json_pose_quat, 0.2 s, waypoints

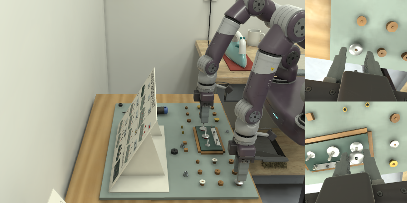R 389 -51 84, 0 0 -100, 1 -100 0, 29. L 314 276 59, 0 0 -100, 0 -100 0, 37. Base. Camera 604 1219 781, -1 -90 -44, -100 1 0
{"right": {"position": [0.389, -0.051, 0.084], "rotation": [0.001, 1.000, 0.006, 0.001], "gripper": 0.029}, "left": {"position": [0.314, 0.276, 0.059], "rotation": [0.002, -1.000, 0.000, -0.001], "gripper": 0.037}, "base": [0.000, 0.000, 0.000]}

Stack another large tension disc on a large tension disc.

{"right": {"position": [0.388, -0.051, 0.073], "gripper": 0.023}, "left": {"position": [0.314, 0.277, 0.059], "rotation": [0.001, -1.000, 0.001, -0.003]}}
